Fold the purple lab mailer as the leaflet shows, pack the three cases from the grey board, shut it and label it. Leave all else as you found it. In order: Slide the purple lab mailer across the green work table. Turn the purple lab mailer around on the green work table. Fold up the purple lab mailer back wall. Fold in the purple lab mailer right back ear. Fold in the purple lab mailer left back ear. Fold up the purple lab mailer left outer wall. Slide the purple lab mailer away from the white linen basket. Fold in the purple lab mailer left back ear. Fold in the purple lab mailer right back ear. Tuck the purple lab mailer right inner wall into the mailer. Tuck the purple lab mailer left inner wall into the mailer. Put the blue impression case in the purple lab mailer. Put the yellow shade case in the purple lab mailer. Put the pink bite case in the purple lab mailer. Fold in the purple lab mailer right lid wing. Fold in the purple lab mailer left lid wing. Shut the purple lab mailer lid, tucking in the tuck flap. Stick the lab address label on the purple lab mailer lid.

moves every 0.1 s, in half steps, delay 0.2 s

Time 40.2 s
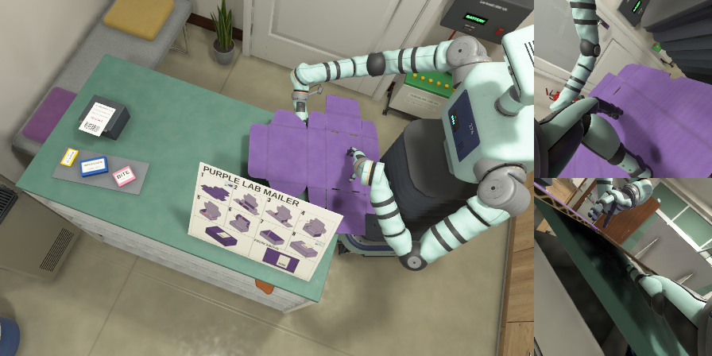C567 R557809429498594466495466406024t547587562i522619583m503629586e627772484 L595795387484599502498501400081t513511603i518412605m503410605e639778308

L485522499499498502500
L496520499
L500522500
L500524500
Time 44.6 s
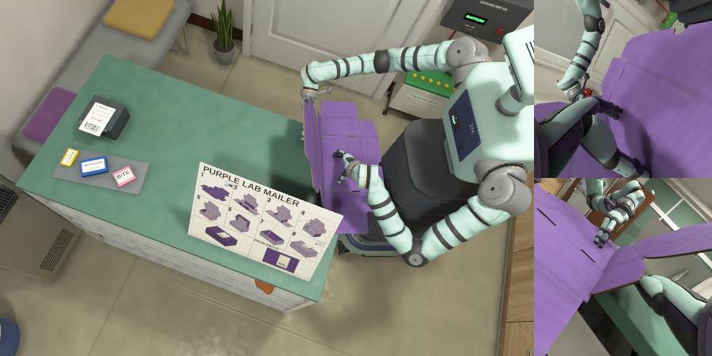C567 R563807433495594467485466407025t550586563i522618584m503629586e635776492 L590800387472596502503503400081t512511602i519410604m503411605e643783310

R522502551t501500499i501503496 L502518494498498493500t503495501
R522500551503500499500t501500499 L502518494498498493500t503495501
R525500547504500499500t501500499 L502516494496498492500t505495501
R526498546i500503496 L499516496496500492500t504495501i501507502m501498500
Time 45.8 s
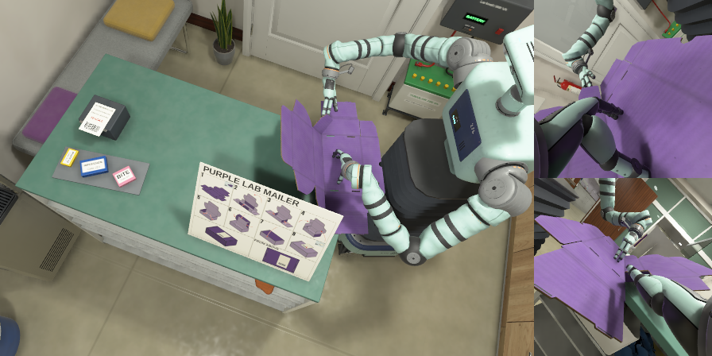C567 R584800449494595471482470406023t546587562i521618585m503629586e654774511 L590800387482598502504503400081t511510601i518412605m503410605e641781310

R511492446500516500500i501502496 Lt504496501
R503500444500516500500i500500499m501501499 Lt505496501
R499500455497512501500 Li500502500m502499501
R499498478i499500500m501501499 Lt502496501
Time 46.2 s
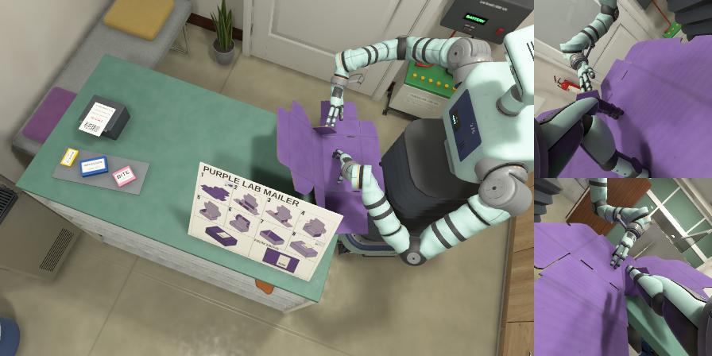C567 R587799437490595472470470409024t546587563i523619583m503628586e656778508 L590800387482598503504503400081t511510602i518413605m503410605e641781310

R500500506i500500499m501501499 L503514499i500501500
R497502533500498500500 L503510499t504497501
R493504559502496501500i500500499 L503500499i500500499
R493506585502494501500i500504495 L503490499t505497501
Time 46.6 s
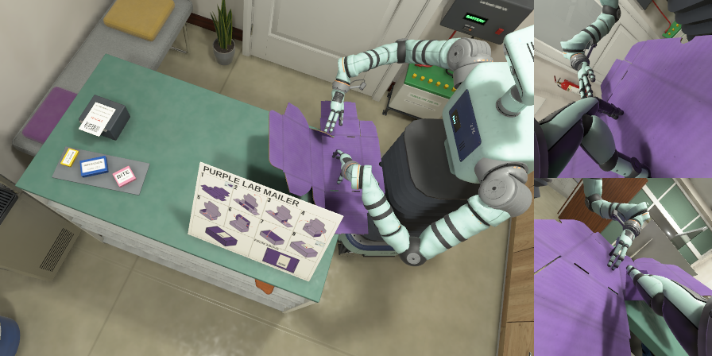C567 R586799438489595470469469410023t546587563i522617586m504629585e657779508 L590800387482598503504503400081t511509602i518413605m503410605e641781310

R494504576500494500500 L503486499
R497500537 Lt499501501i500496499m499501500
Lt497503501
R503496497 L503496497i500495498
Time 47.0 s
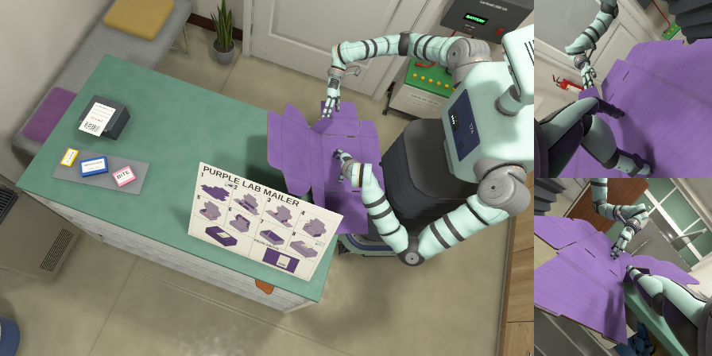C567 R584801452490595470472469409024t546587563i522618585m504629585e659775513 L590799387482598501504502400081t516507603i518416606m505409606e640779310

Lt501502500
Lt500501500 B496500500
B484500500
B469500500
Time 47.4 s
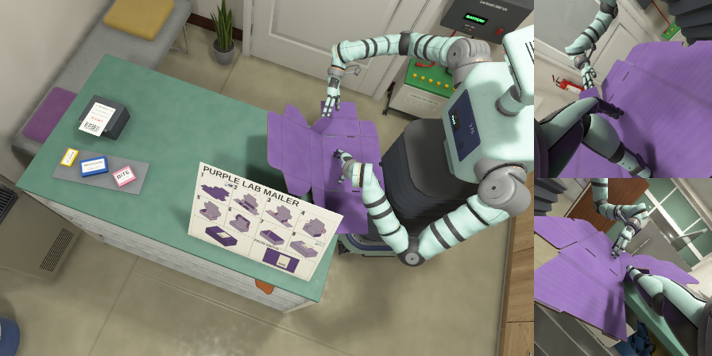C567 R585801452491595471472469409024t546587563i522618584m504629585e660775513 L591799387483599501504502400081t514511603i518414605m504410606e640779310

Lt499500500 B459500500
B457500500
B465500500
B479500500
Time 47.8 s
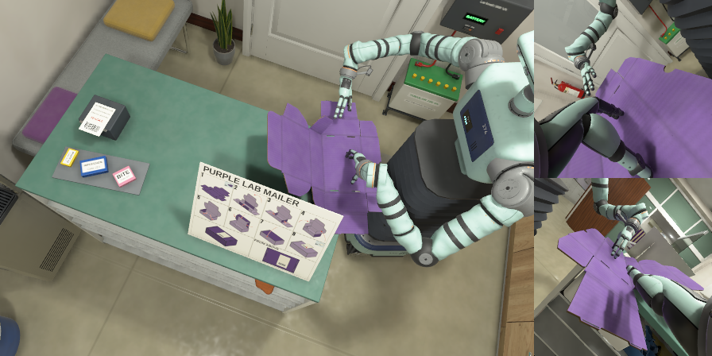C567 R602800453490595471472469409024t546587563i522619584m504629585e677775514 L608798387482598501504502400081t513511603i518414605m504410606e656779310

Ri501500500
hold
hold
Ri500501499
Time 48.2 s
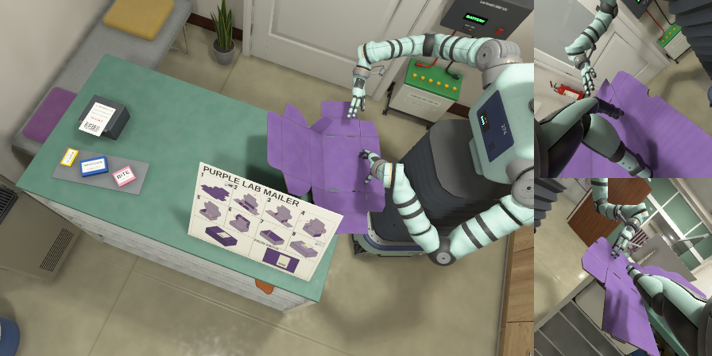C567 R605801453491595471472469409024t546587563i523618585m504629585e681775513 L611799387483599501504502400081t513511603i518414605m504410606e661779310

hold
hold
Ri500501498
hold
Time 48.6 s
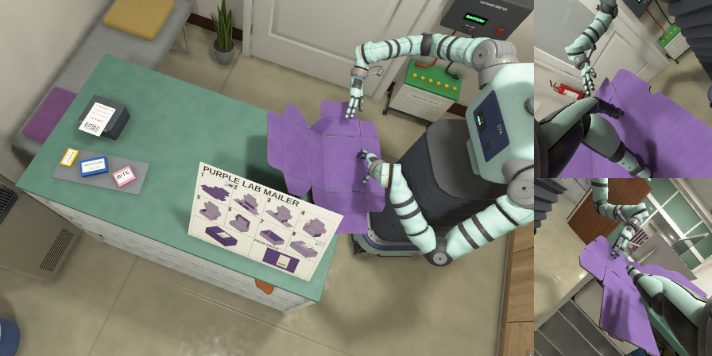C567 R607800453490595471472469409024t546587563i523619584m504629585e682775514 L613798387482598501504502400081t513511603i518414605m504410606e662779310

Ri500502497
Ri500500499
R529500498497502501500i500503496 L481496500
R569506491495506502500 L439494499
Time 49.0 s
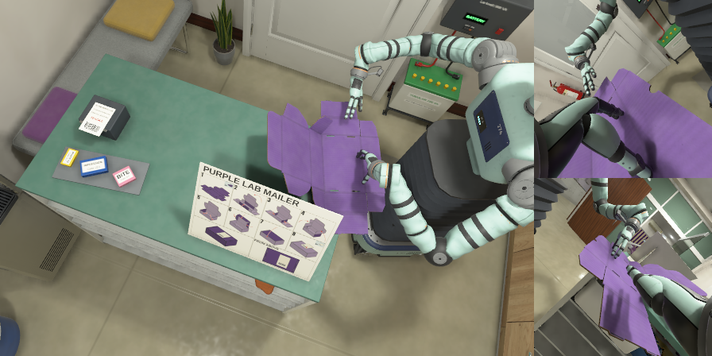C567 R607801453490595470472469409023t546587563i522617586m504629585e681775514 L611799387483598501504502400081t513511603i518414605m504410606e661779310

R596512488492508504500 L411494498
R602514488490508503500 L405496498
R599520485489508502500e613522488 L429502498
R594528476488508504500e613528469 L468510499
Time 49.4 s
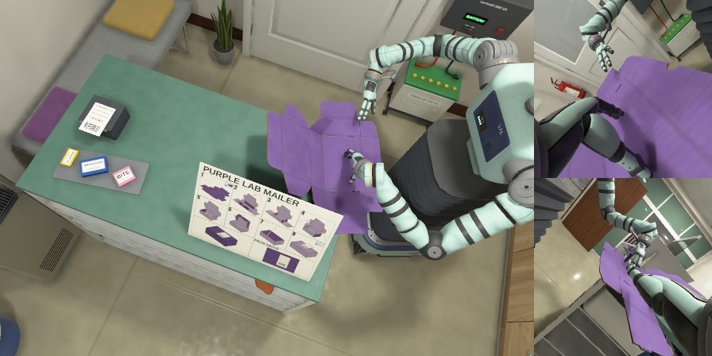C567 R624803451486593466468464413024t546587563i522618584m504629585e701778516 L595798387483599501504502400081t513511603i518414605m504410606e653774316

R582542466485508505500 L494516498
R562558457482510508500 L501518496
R537566450480510508500 L501520496i500496499m500501500
R513568445482508508500 Li501496499
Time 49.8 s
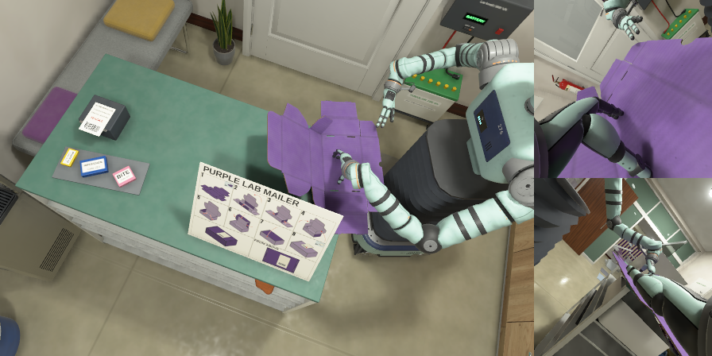C567 R643815443478587455463450422024t546587563i522618584m504629585e726785505 L591800387482598502504503400081t511511603i517414605m503409605e651773319

R491552448487506506500 Lt502499500i501495498
R472522454 Lt503499500
R463498461 Lt504499501i502496499
R464488466500500500500e464518483 Lt504498501m502501500
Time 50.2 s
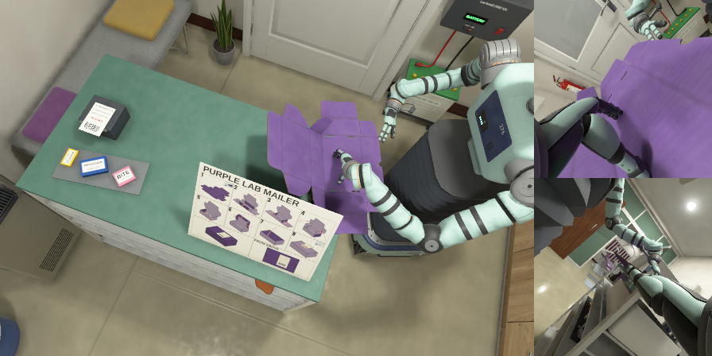C567 R641824432473582449462442427024t546587563i522618584m504629585e728793492 L591800387482598501504502400081t511512602i517411604m502410605e651774319

R473476475e474512489 Lm502501501
R487458489 Lt504497501i500501500m502501501
R494446498505500498500m499500500 Li500501500
R490440503513500494500i500500499 Lt504496502
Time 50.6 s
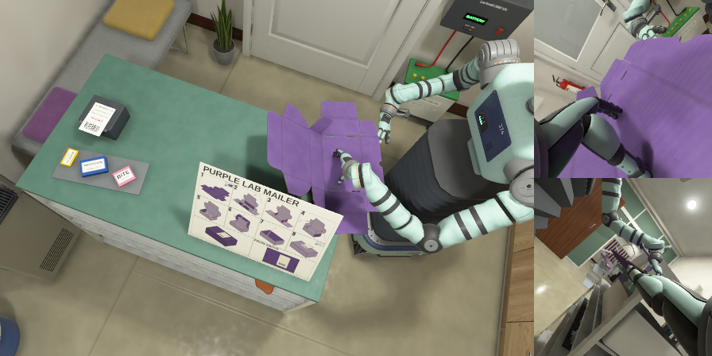C567 R636817427474582450462443427023t546587563i522619584m504628587e722795490 L591800387482598501504502400081t512512602i518409604m503410604e651774319

R483440505516500491500 Lt505496502m502501502
R476444506519500490500m500502497 Lt505495502i500501500m502501502
R468448506519500490500i500503496m499503496e428488529
R458454504516500491500e420488522 Lt505495502
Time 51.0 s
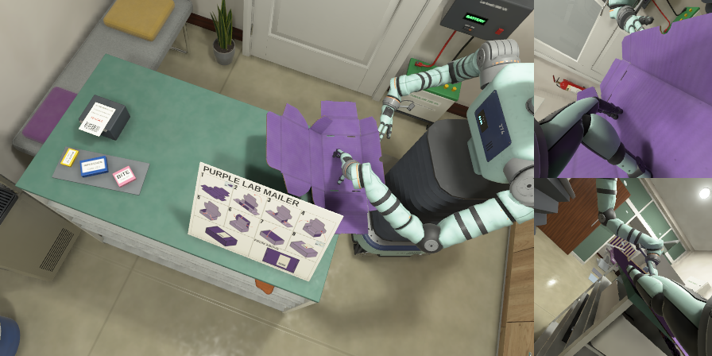C567 R632806429480590462459457420020t546587563i522617586m506623592e712792499 L591800387482598502504503400081t512512603i518411604m503410605e651774319

R452466504513500494500m496508492e422486516 Li500499500
R446478502508500496500m496510491e432490505
R444492501503502497500m495511489 Lt506495501m503502501
R445508499m494508491
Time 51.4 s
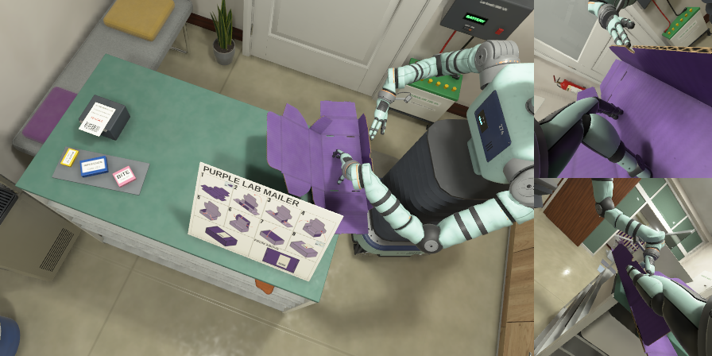C567 R623801430484594469458465416021t546587563i522618585m509624590e695789502 L590800387481598502504503400081t512511603i518411604m503410605e651774319

R458514500m493506492 Lt506495502
R478508501m491505493 Lm503503501
Rm491504494 Lt506494502
R498500499m491502497 Li499500500
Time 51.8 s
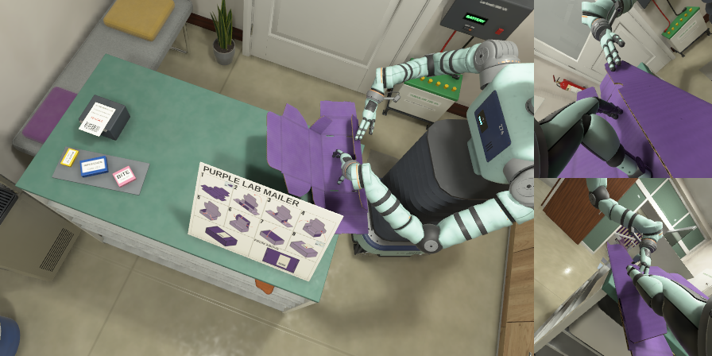C567 R615802430484594470457466416026t546587563i522618585m507633580e689789500 L590800387482598502504502400081t512511603i518411604m503409605e651774319

Rm491501497
Rm492500499
Rm493498502 Lm503504501
Rm494497504 Lt506494501
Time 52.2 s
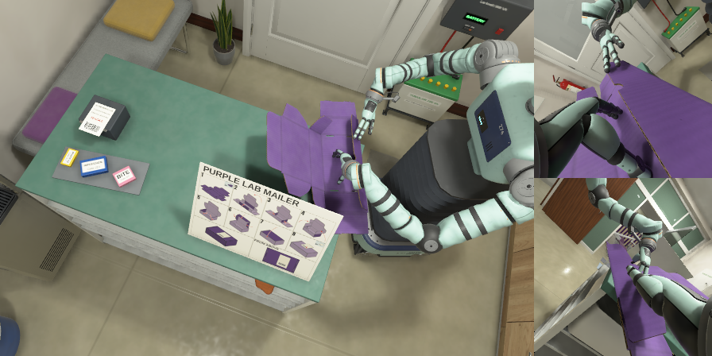C567 R615802430484594470457465416026t546587563i522618585m502635578e689789500 L590800387482598501504502400081t512511603i517410604m503409605e651773319

Rm495496504 Lt506493501
Rm496496504 Li500501500
Rm497496504 Lt506492502m503505502
Rm498496503
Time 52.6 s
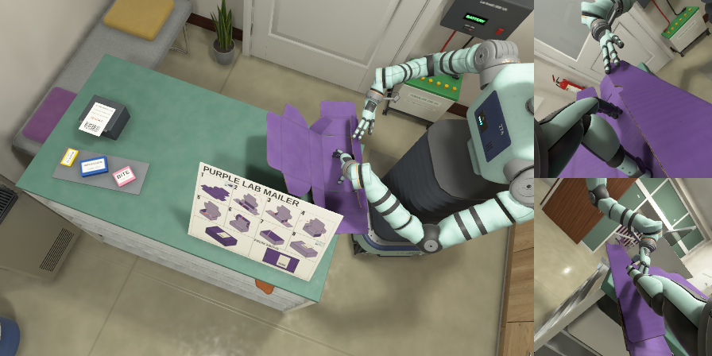C567 R615802430483594470457465416025t546587563i522618584m500632581e689789500 L590800387482598501504502400081t513511603i517410604m503409605e651773319

Rm498496503 Lm503506502
Rm499496503 Lt506494501i501501501m503507502
Rm499496503 Lt506495501
R508498501m500497501 Lt506496501
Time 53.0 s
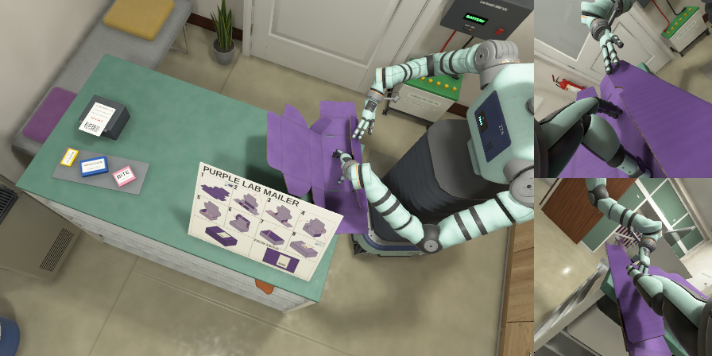C567 R615802430483594469457465417024t546587563i522618584m501630584e689789500 L590800387482598501504502400081t513510603i518410604m503408605e651773319

R525490501m500497501 Lt506496500m503508501
R542488500m501499498
R555492501e543502509
R552490504501496498500m501502496e540498512 Lt508496501m503508502
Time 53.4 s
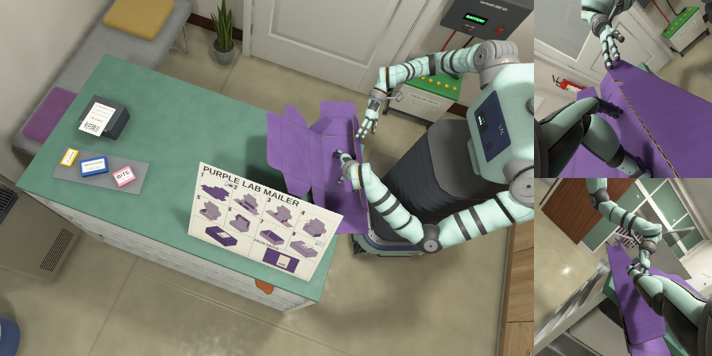C567 R620800430483594470457465417024t546587563i522619584m502629584e693789502 L590800387482598501504502400081t513511602i518411604m504409605e651773319

R541484511501488498500m500499502 Lt507495501m503509502
R525470524503480497500i500500499m500499502 Lt508495501
R511452536506472496500m500498504 Lt507495501i500501500
R486442538508468496500m500500501 Lm502509502
